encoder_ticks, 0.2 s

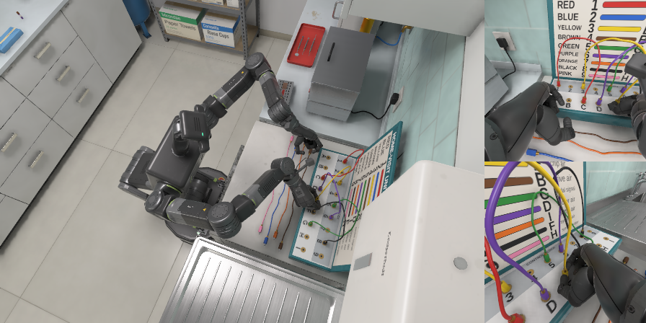R joints 133 3 -109 80 -113 85 -29, 675 25 74, 55 27 -79, 49 -87 4, 2, tips 18 34 107, 19 57 108, 6 46 63, -10 44 56, -22 42 51. L joints 140 57 -100 114 75 -64 102, 584 179 137, 28 -52 -81, -90 -43 -3, 15, tips 17 -26 107, 17 -68 108, 7 -43 74, -10 -40 66, -22 -39 60. Torso joints 114. Base. Camera 589 -397 1222, -21 38 -90, 93 36 -7
3561,2077,804,2957,765,3018,1715,2,18,34,107,19,57,108,6,46,63,-10,44,56,-22,42,51,3640,2694,908,3347,2906,1316,3203,15,17,-26,107,17,-68,108,7,-43,74,-10,-40,66,-22,-39,60,114,0,0,2048

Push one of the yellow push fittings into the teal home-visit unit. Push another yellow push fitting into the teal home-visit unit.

3556,2056,810,2903,809,3036,1641,0,21,60,89,24,33,90,6,46,63,-10,44,55,-22,42,51,3641,2694,909,3347,2907,1316,3202,15,17,-26,107,17,-68,108,7,-43,75,-10,-40,66,-21,-39,60,113,0,0,2048
